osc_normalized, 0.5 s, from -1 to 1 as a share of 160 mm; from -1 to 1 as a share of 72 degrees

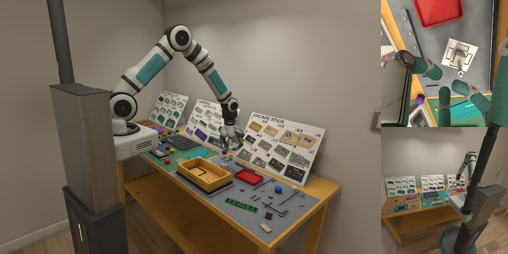R 570 -202 966, 8 -4 -100, -29 96 -6, 21, tips 0 -19 132, 113 -37 129, 11 15 132, -11 15 132, -113 -37 129. Base. Camera -395 -813 1465, 69 65 -31, 69 -73 1

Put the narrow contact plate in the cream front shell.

[-0.049, 0.666, -0.261, 0.010, 0.059, 0.249, 0.73, 0.000, 0.000, 0.000, 0.000, 0.000, 0.000, 0.000, 0.000, 0.000, 0.000, 0.000, 0.000, 0.000, 0.000, 0.000, 0.000, 0.000, 0.000]
